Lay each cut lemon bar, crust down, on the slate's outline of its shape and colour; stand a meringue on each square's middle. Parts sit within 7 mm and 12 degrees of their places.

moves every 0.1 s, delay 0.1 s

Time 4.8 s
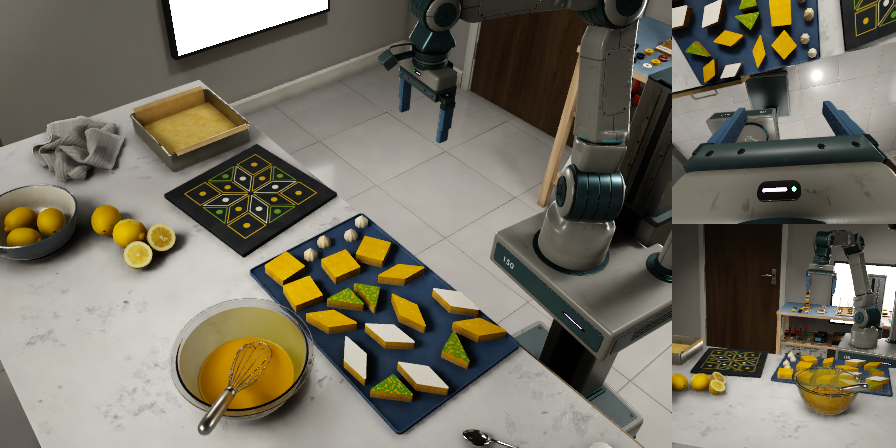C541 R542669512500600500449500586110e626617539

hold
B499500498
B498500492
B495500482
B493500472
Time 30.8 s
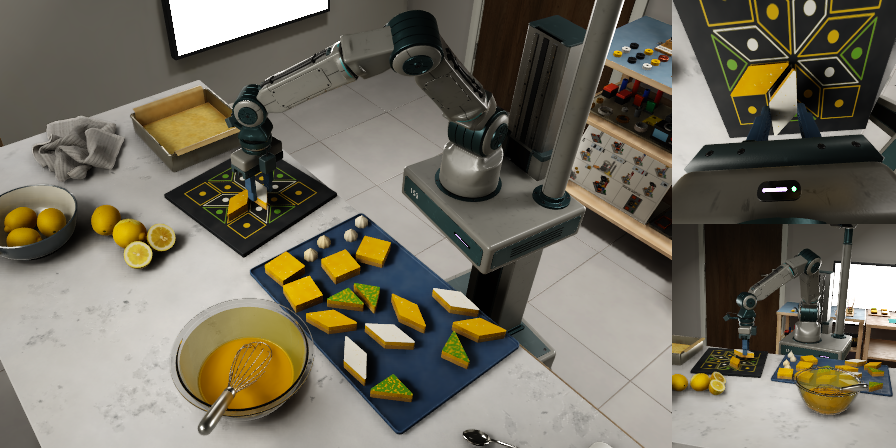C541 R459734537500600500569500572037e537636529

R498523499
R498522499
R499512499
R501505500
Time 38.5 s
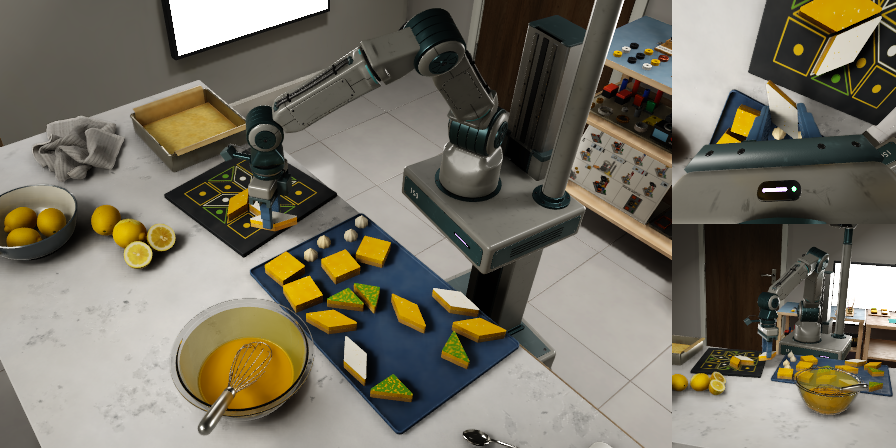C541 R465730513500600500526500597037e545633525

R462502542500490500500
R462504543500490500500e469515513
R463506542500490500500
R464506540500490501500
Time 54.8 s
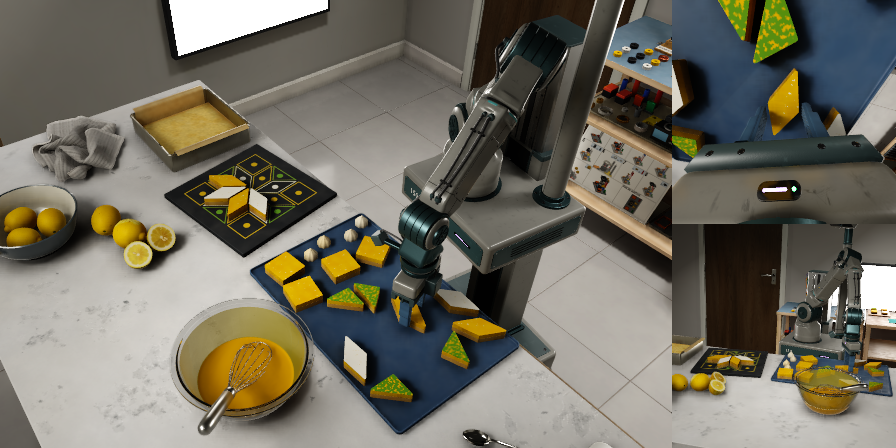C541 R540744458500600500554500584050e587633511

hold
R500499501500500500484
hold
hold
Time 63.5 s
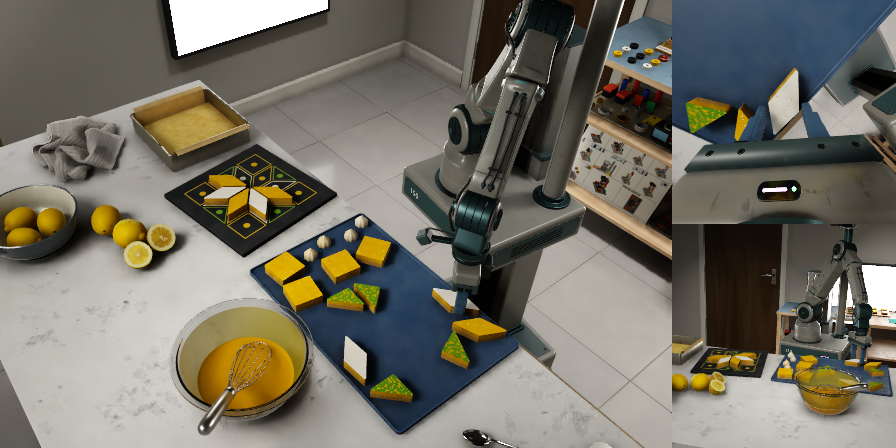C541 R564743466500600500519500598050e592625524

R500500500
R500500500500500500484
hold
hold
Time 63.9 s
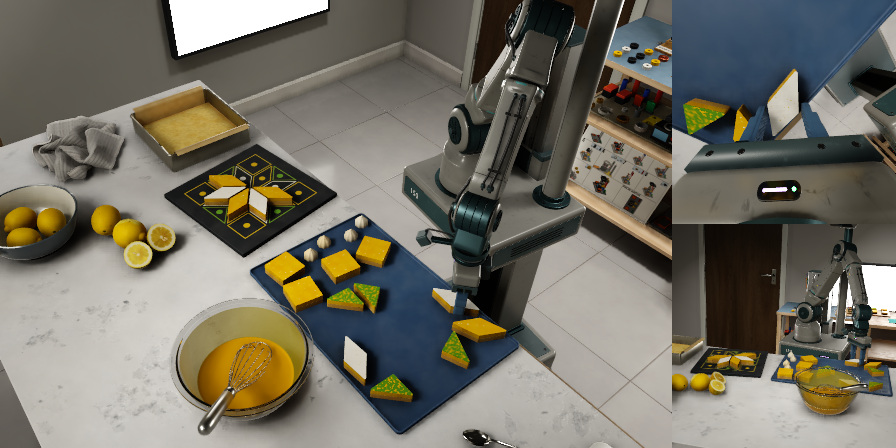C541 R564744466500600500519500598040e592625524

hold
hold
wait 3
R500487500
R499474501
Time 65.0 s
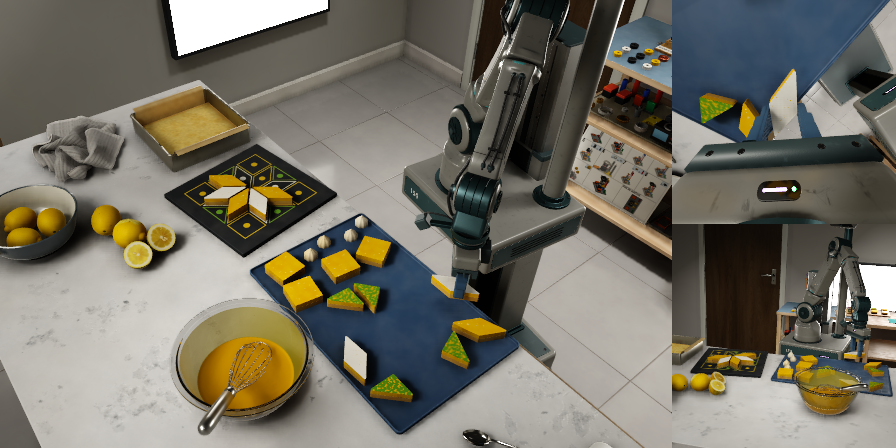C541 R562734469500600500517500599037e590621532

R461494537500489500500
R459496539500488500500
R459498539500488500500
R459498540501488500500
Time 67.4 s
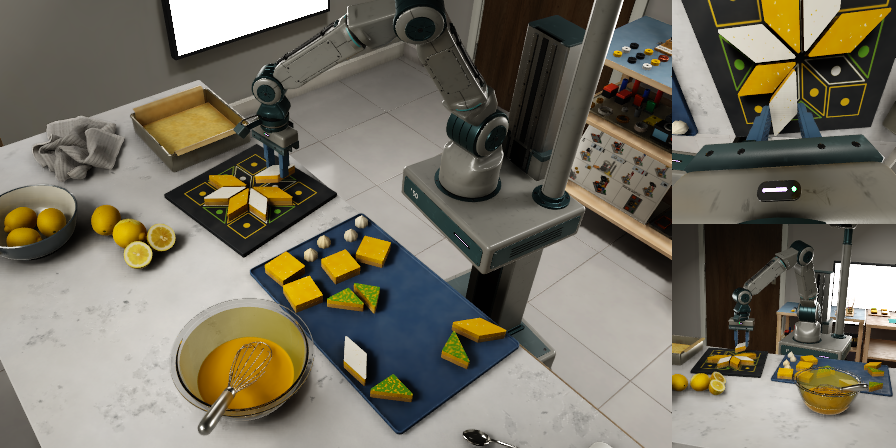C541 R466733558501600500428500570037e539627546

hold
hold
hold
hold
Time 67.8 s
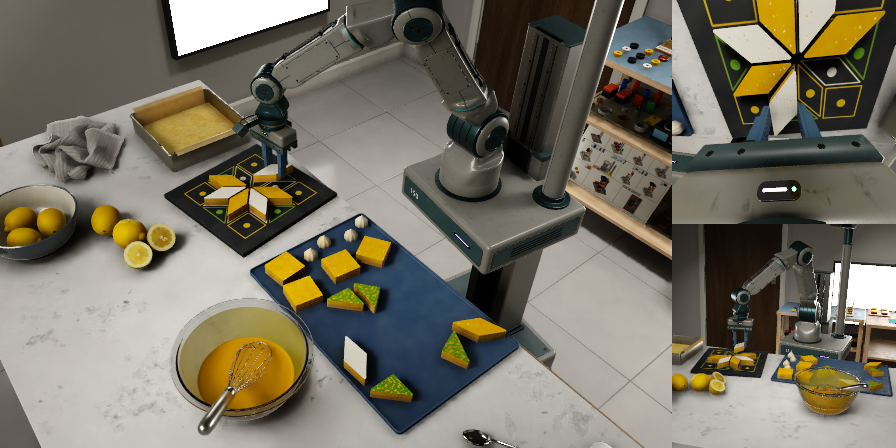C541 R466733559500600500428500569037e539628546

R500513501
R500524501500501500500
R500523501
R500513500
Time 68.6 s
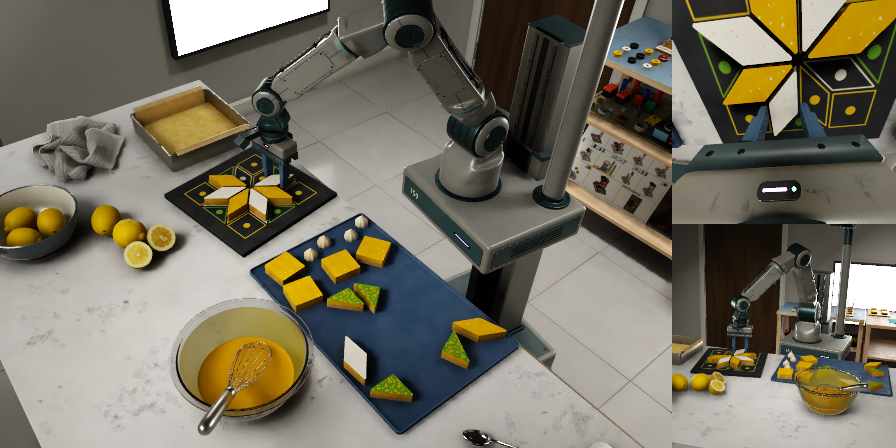C541 R466742559500600500429500570045e535630545

hold
R500490500
R501481499
R506480495500501500500
R513486488500502500500
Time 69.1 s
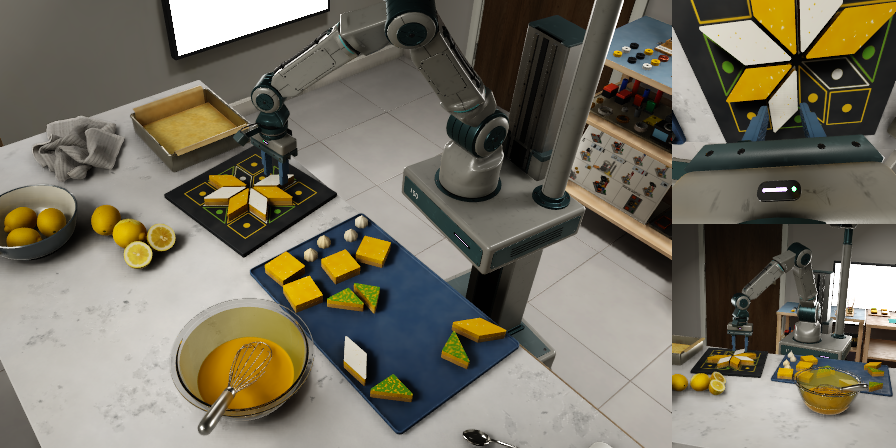C541 R466738559500600500429500570045e537629545

R523491475500503500500
R532493466500505500506e531487493
R539496460500506500500e534487493
R540497457499507500500e534488496
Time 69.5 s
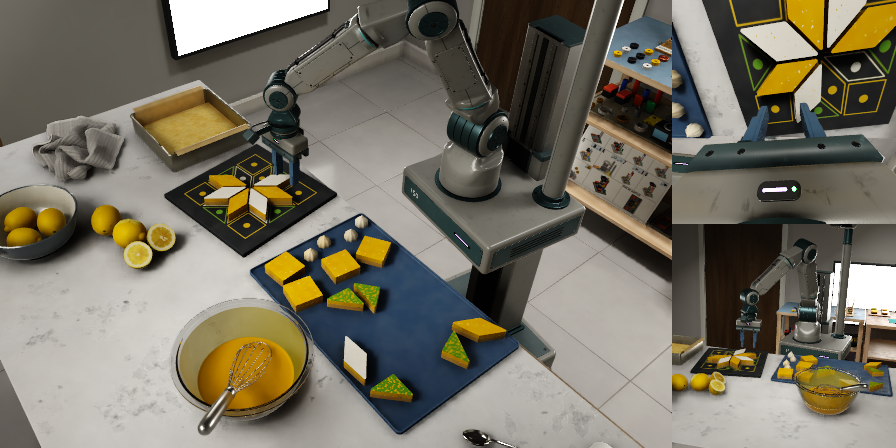C541 R474733550500600500432500573051e546624544

R541498457499507499500
R541499458500507499500
R541500457500506500500
R541500457500506500500
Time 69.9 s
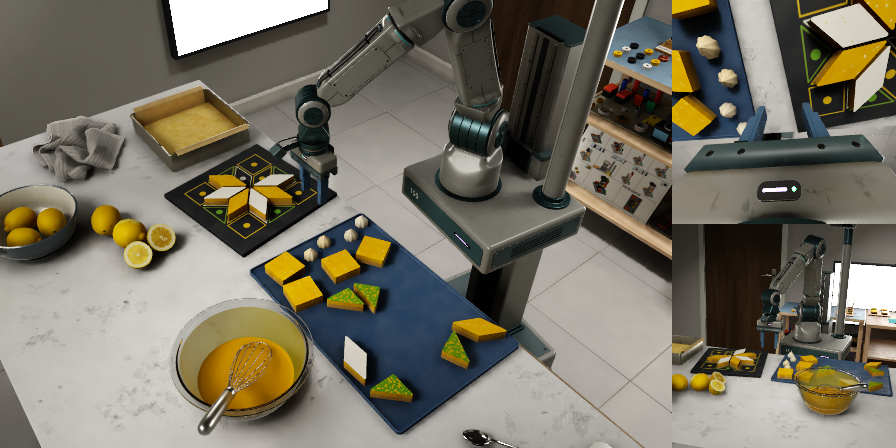C541 R491733533500600500440500580051e560620543

R541499458500506499500
R541500458500507499500
R541500457499507500500
R541500457499507500500
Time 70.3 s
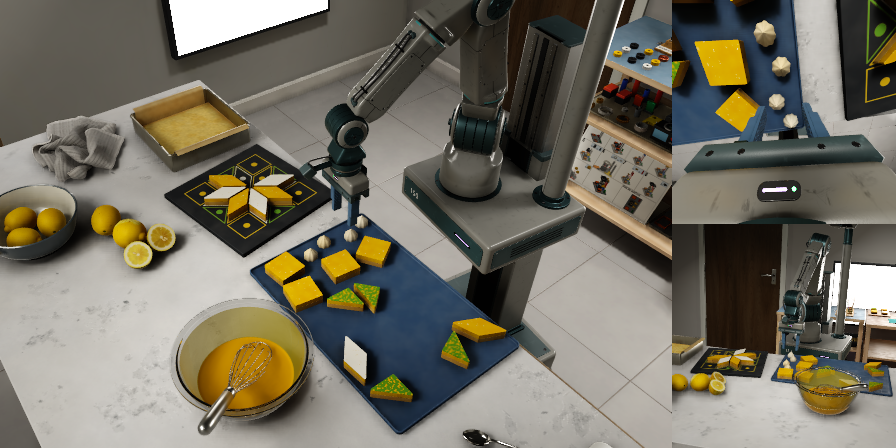C541 R509732515500600501447500585051e569617544

R541499457499507500500
R540499457500507499500e516501490
R541500457500506499500
R541500457500506500500
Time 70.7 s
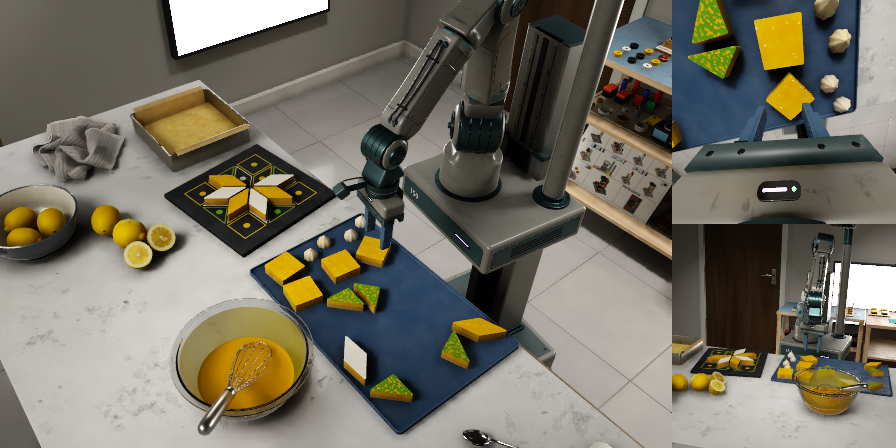C541 R526732498500600500456500590051e576617543

R541500458499507500500
R541500458499507500500
R541501457500507499500
R541502457500506499500
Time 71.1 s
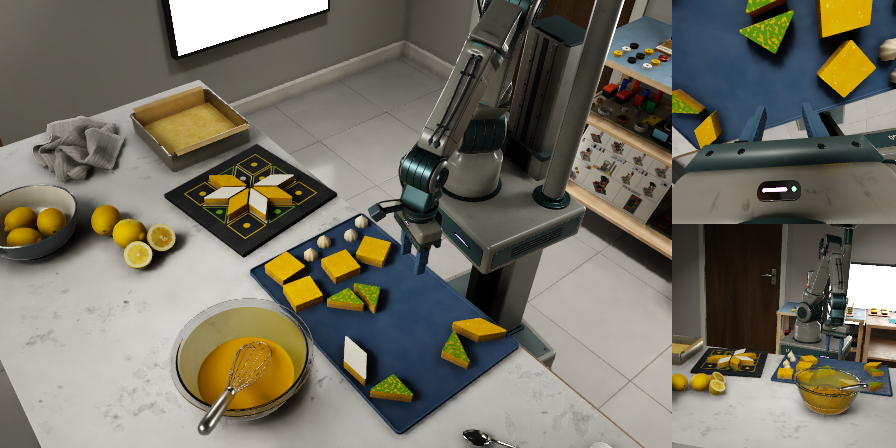C541 R543732480499600500464500593051e582619537

R541505457499506500500e520511476
R541507458499506500500e522514474
R540508459500507500500
R536508462500506499500
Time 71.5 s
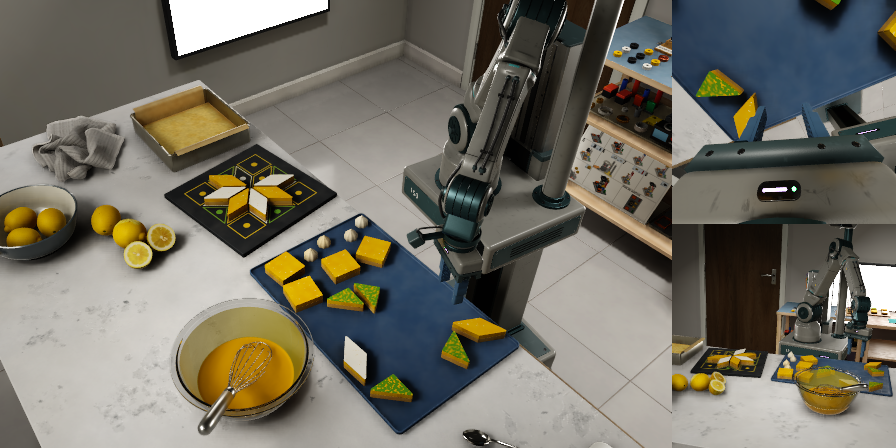C541 R560734462500600500473500596051e590623527

R527506472499504499500
R517503482499503500500
R508501491
R503500497
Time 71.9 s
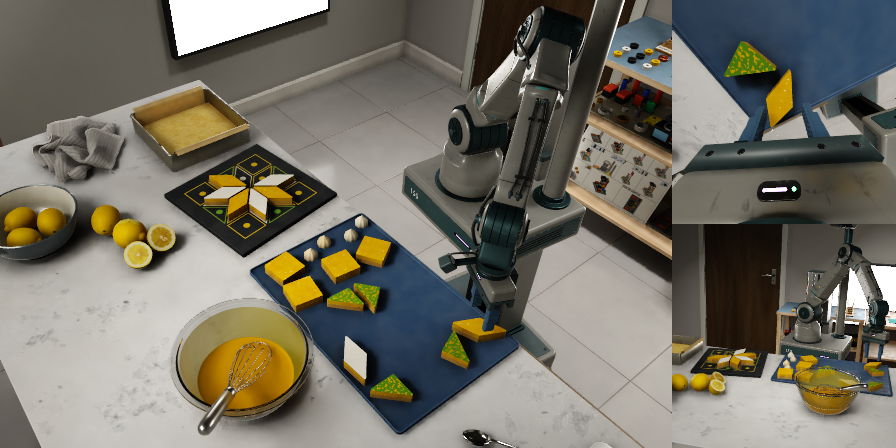C541 R572737450500600500480500598051e596629519

R500500500
hold
R500502501
R500510501
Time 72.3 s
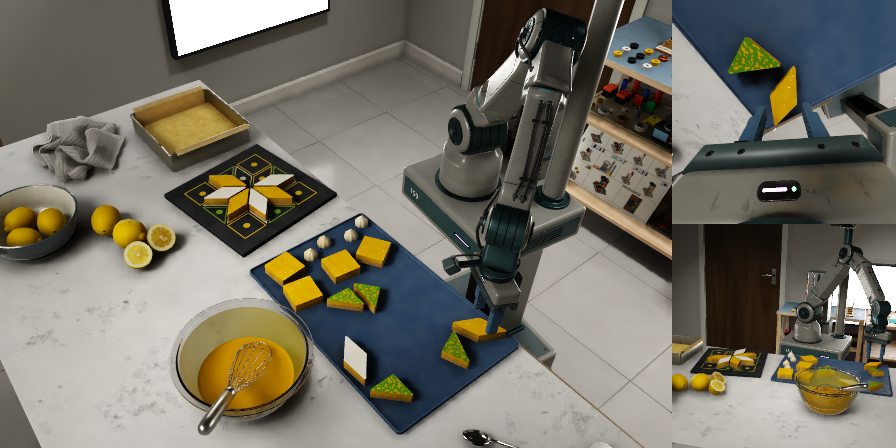C541 R573737449500600500480500598051e597629518

R500518501
R500518500
R500512500
R500505500
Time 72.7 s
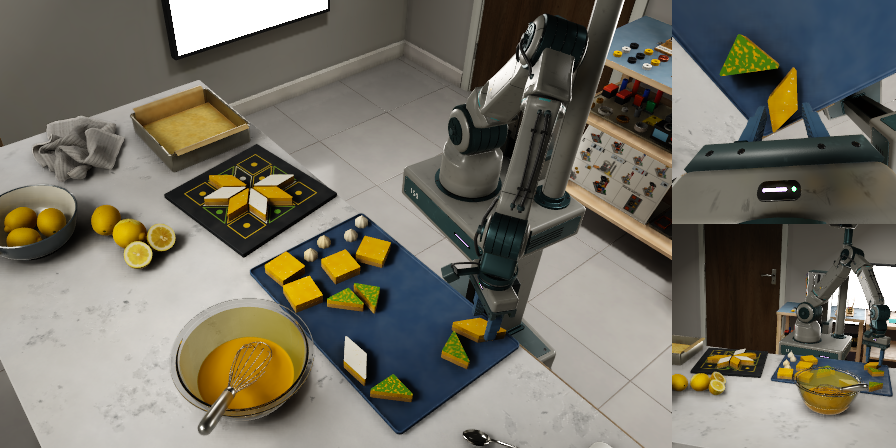C541 R573743450500600500480500598051e597631516

hold
hold
R500500500500501500484
hold
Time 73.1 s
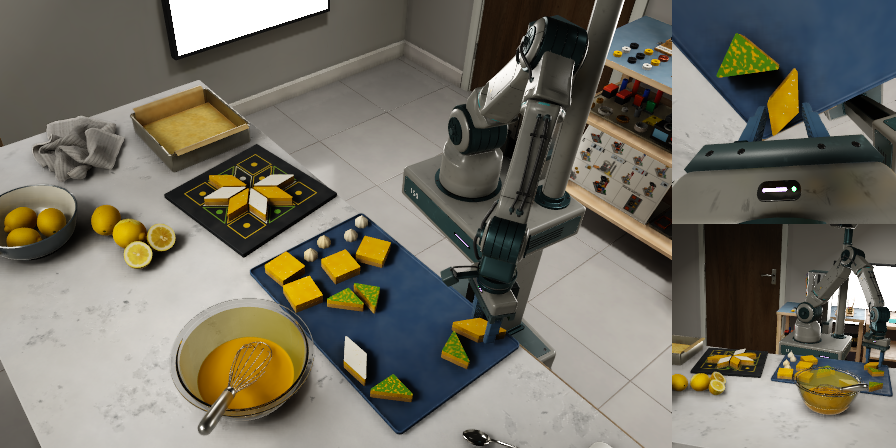C541 R573744450500600500480500598051e597631515

R500500500500500500500
hold
hold
hold
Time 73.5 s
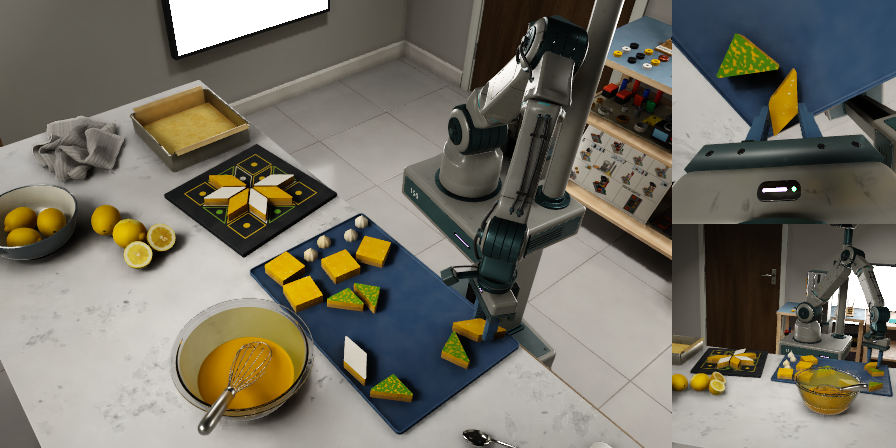C541 R573744450500600500481500598038e597631515

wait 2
R500487500
R499474501
R494470506500498500500
R487477514500496500500
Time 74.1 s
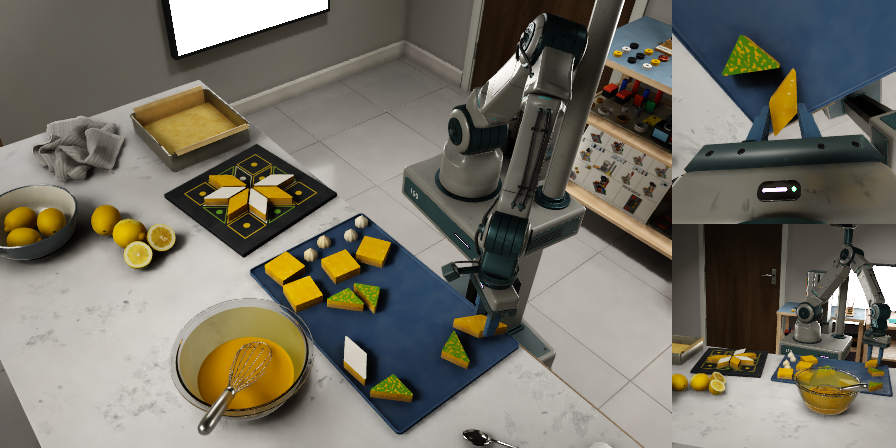C541 R573739449500600500481500598037e596629518

R476484524500492500500
R467489534500489500500
R461493540500487500500e482486524
R459496542500486500500e483488523
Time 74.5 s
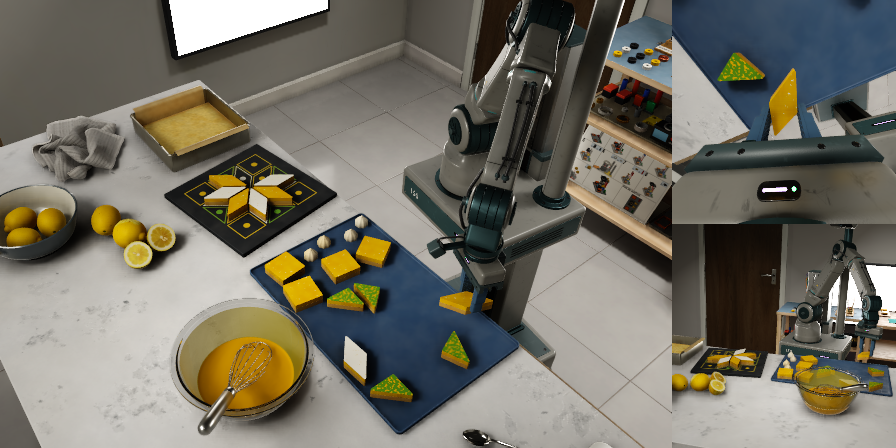C541 R564732459500600500471500596037e591624527

R459497542500486500500
R458498543501486500500
R458499543501486500500
R459499542500486500500
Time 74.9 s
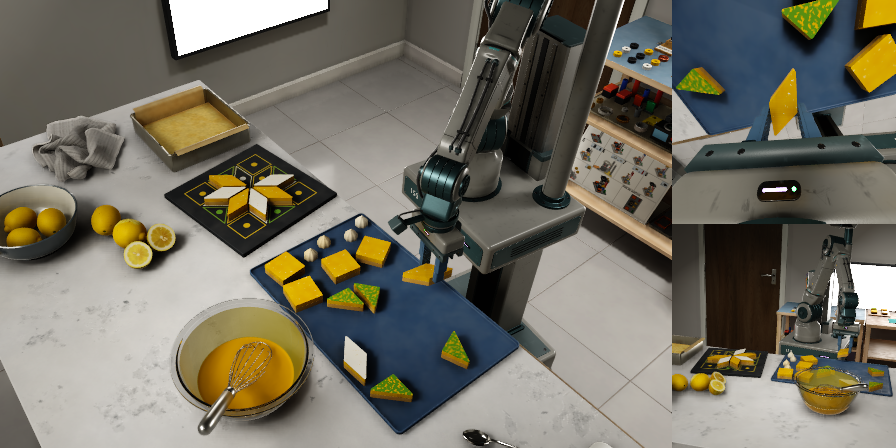C541 R547730476500600500452501588037e583619536

R459499543500485501500
R458499543501485501500
R459500542501486500500
R459500542500486500500
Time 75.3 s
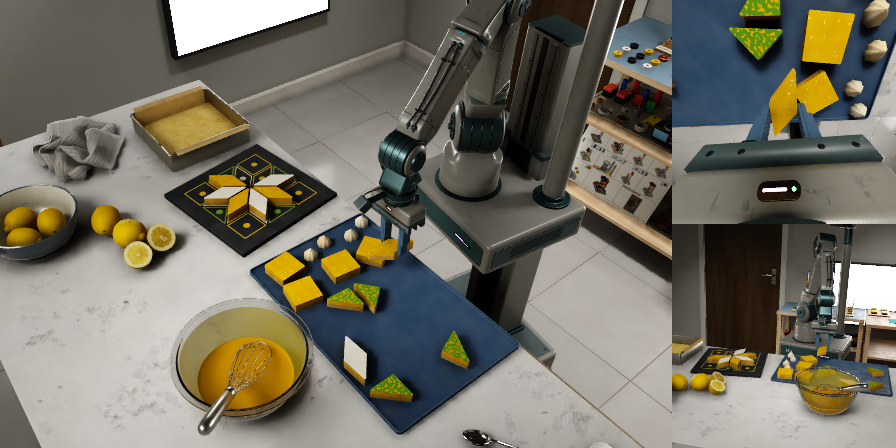C541 R530730493500600500435500576037e577617544

R459500543500486500500
R459499543500486501500
R458499542501486501500
R458500542501485501500e484504496
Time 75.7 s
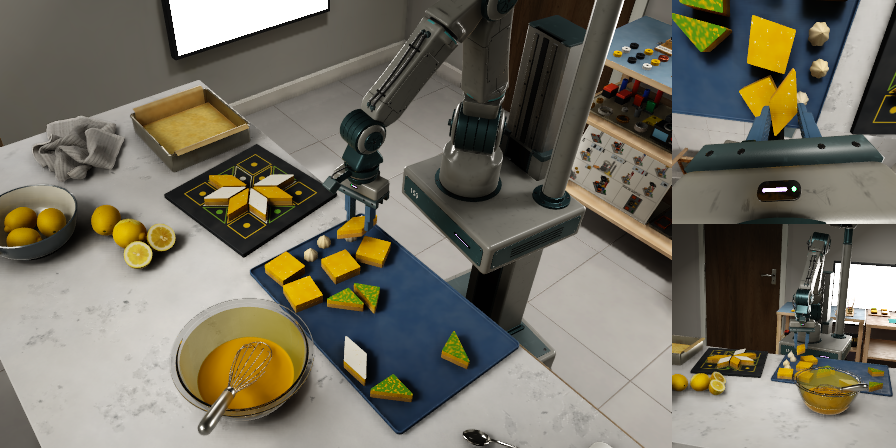C541 R512730511501600499421501561037e571616547

R458500543501485500500
R459500542500486500500
R459499543500486500500
R459500543500485501500
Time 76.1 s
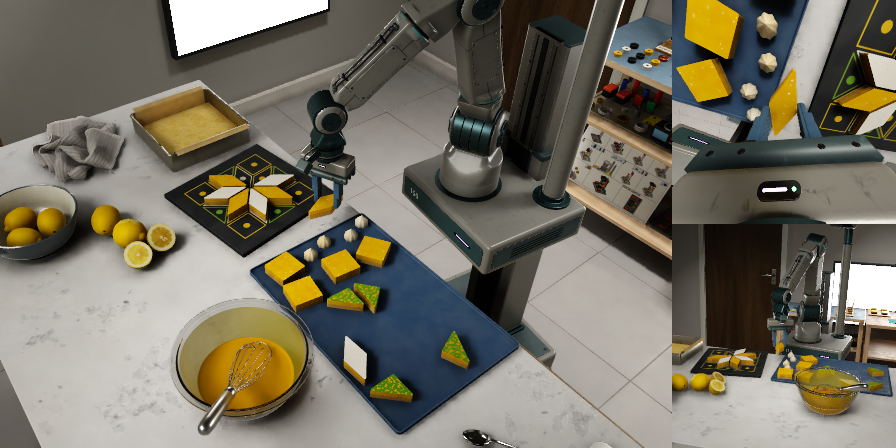C541 R495730528501600500410501544037e563618546

R459501542500485501500
R459502542501486500500
R459504542501486500500e465514500
R459505542500486500500e464516503
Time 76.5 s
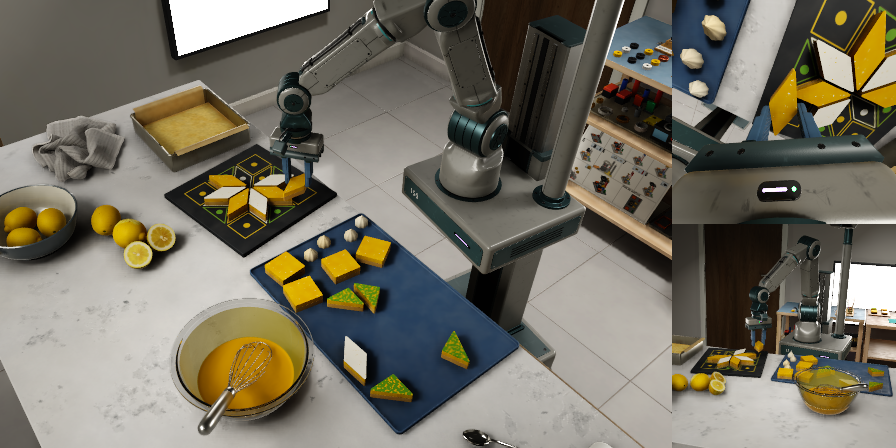C541 R478731546501600500403501524037e550622546

R460506541500486501500
R463506539500487501500
R472505529500490501500
R482503518500494500500
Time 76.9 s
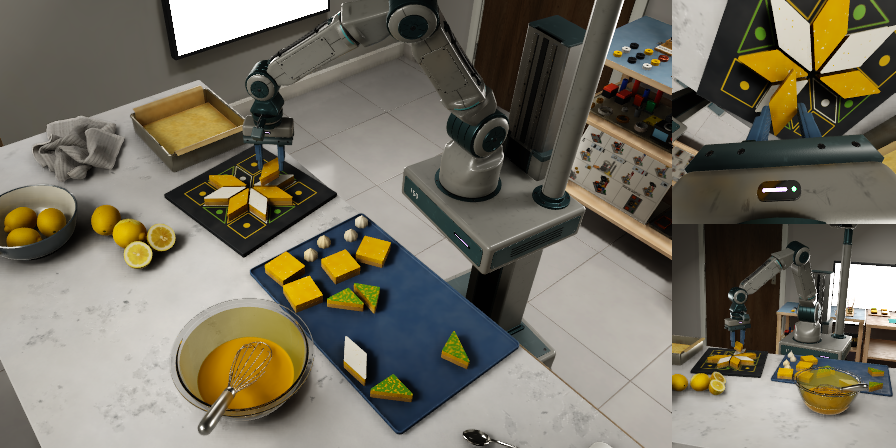C541 R463733561500600500400501507037e535629549

R492501508500497500500
hold
hold
hold
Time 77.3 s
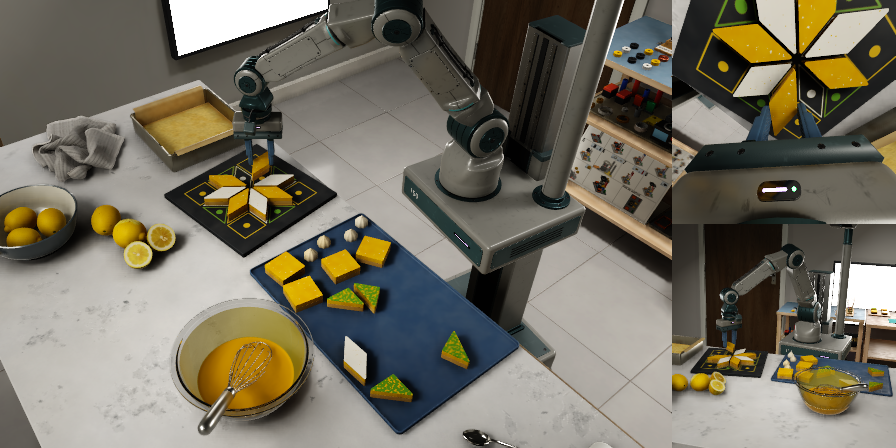C541 R456734568501600500400501499037e530631551

R500499500
hold
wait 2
R500511500
R499522501
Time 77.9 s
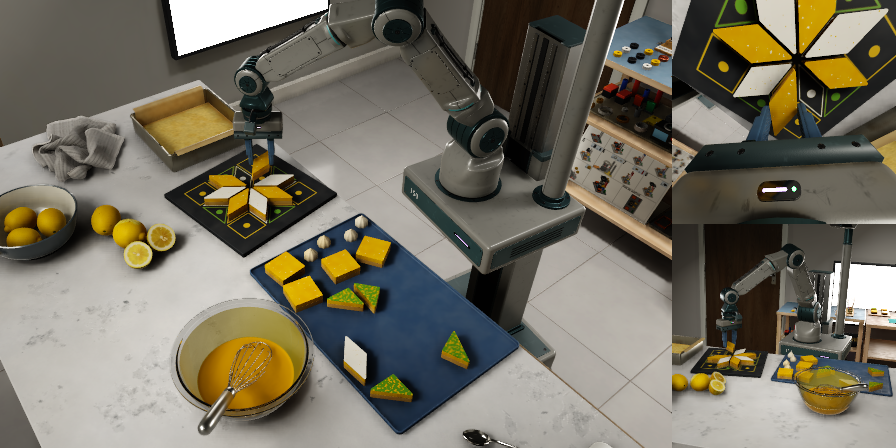C541 R456734568500600500400500499037e531631551

R499522501
R499513501
hold
R500501500500500501508
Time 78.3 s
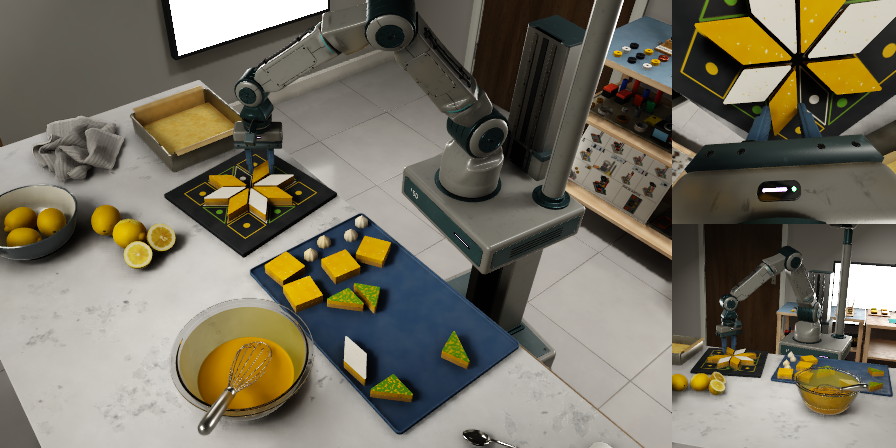C541 R456741568501600500400501499037e527634551

hold
hold
R500500499
hold
hold
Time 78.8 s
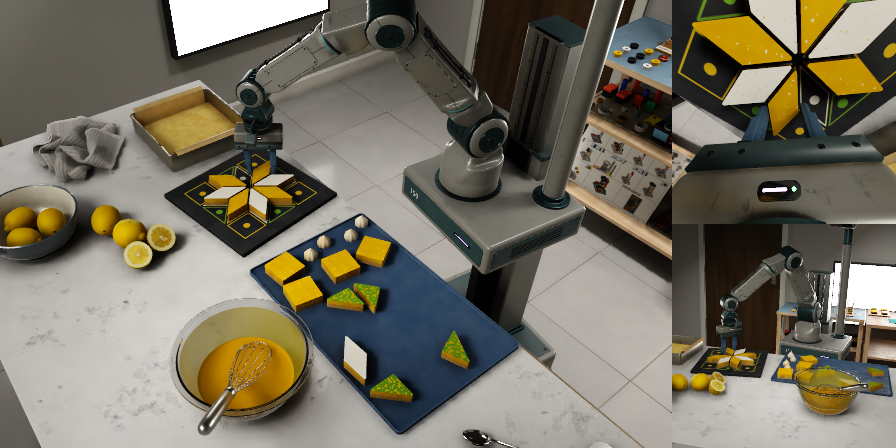C541 R456742568500600500400500499045e527634551

hold
R500490500
R501481499
R503480494
R506486485500499499500e511494492
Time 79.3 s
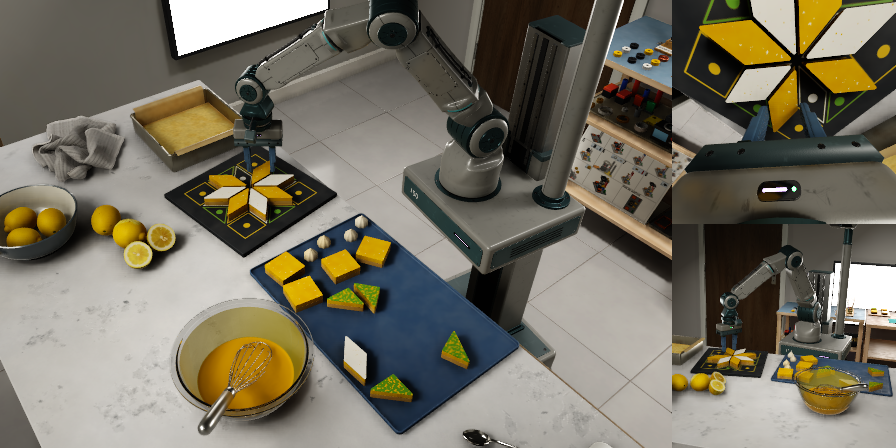C541 R456738567500600500400500499045e529632551

R511491471500498499500
R516494458500497500506
R520495452500497500500
R521497449500497500500
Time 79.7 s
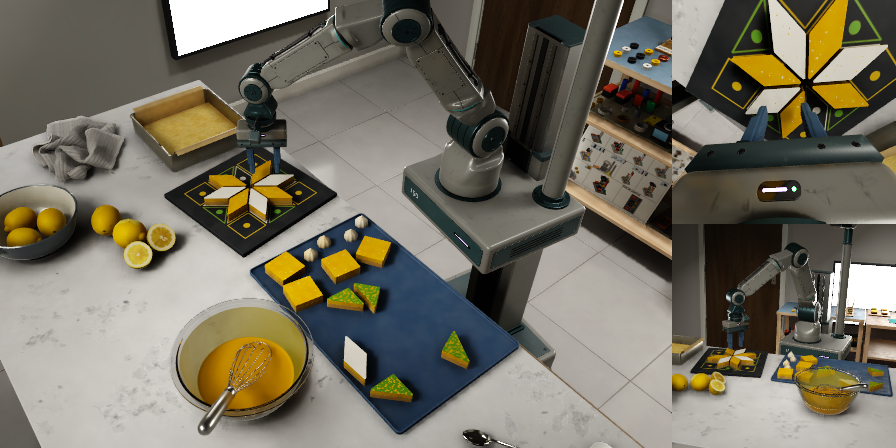C541 R460734557500600500400500496051e535629547

R520498448500496500500
R521499448500496500500e518497483
R520499449500496500500
R520500449500497500500
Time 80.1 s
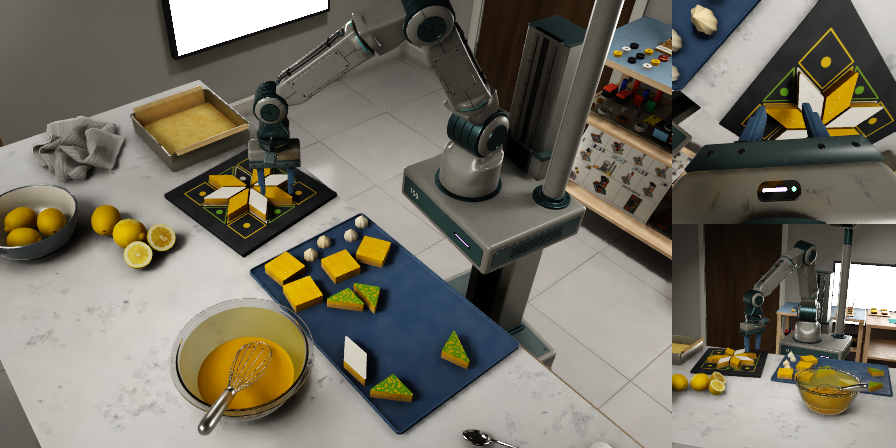C541 R469732536500600500400500491051e543627542

R520500449500497500500
R521500449500496500500
R521500448500496499500
R520500449500496499500
